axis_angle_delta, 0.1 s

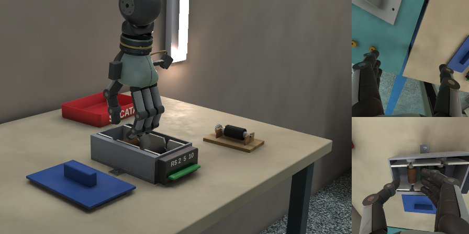R 561 -94 76, 13 -4 -99, -96 25 -13, 47, tips 0 -33 145, 23 31 147, 0 31 147, -23 31 147. L 590 320 160, 0 0 -100, 0 -100 0, 126, tips 0 76 145, 23 -74 147, 0 -74 147, -23 -74 147. Base. Camera 66 740 401, 40 -86 -31, -90 -43 3

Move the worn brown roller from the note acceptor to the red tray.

right position: 0.0 0.1 -1.7; gripper: 3.8; thumb: 0.0 0.5 0.0; index: 0.0 -0.5 0.0; middle: 0.0 -0.5 0.0; ring: 0.0 -0.6 0.0
left position: 0.0 0.0 0.0; rotation: 0.88 -0.48 -0.04 0.1
base: 0.0 0.0 0.0
